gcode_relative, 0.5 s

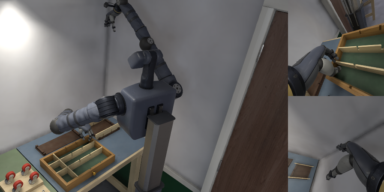R 629 -84 815, 0 0 -100, 100 0 0, 96, tips 15 -12 123, 21 106 124, 4 106 125, -13 107 122, -28 104 102. L 413 175 101, -14 -10 -99, 61 78 -16, 24, tips 15 -27 124, 21 -67 126, 4 -65 125, -9 -33 67, -20 -33 62. Base. Camera -917 795 1301, 68 -55 -49, -57 -81 12

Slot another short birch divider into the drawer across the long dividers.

T2 G91 G1 X28.2 Y-75.7 Z2.9 A0.0 B-0.6 C41.5 S23.7
